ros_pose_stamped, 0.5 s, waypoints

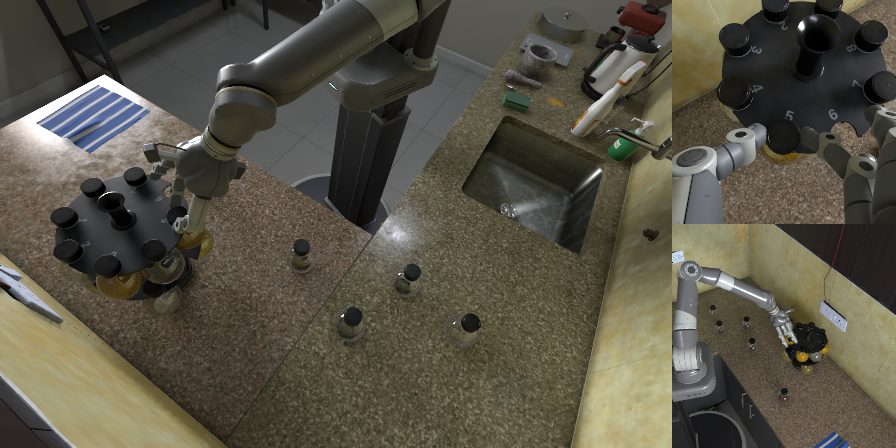R 627 226 261, 54 -16 -83, -27 -96 0, 33, tips 0 -31 175, 30 95 176, 0 26 178, -30 100 175. Camera 659 682 840, -39 -39 -83, -80 59 10
pose: {position: {x: 0.6266, y: 0.2258, z: 0.2605}, orientation: {x: 0.947, y: -0.131, z: 0.291, w: 0.043}}
gripper: {position: 0.0332}
thumb: {thumb_x: 0.0000, thumb_y: -0.0306, thumb_z: 0.1753}
index: {index_x: 0.0303, index_y: 0.0947, index_z: 0.1761}
middle: {middle_x: 0.0000, middle_y: 0.0259, middle_z: 0.1775}
ring: {ring_x: -0.0303, ring_y: 0.1000, ring_z: 0.1746}

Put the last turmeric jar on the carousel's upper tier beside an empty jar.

pose: {position: {x: 0.6295, y: 0.2302, z: 0.2599}, orientation: {x: 0.939, y: -0.172, z: 0.292, w: 0.054}}
gripper: {position: 0.0186}
thumb: {thumb_x: 0.0000, thumb_y: -0.0166, thumb_z: 0.1708}
index: {index_x: 0.0303, index_y: 0.0943, index_z: 0.1763}
middle: {middle_x: 0.0000, middle_y: 0.0040, middle_z: 0.1696}
ring: {ring_x: -0.0303, ring_y: 0.0997, ring_z: 0.1747}
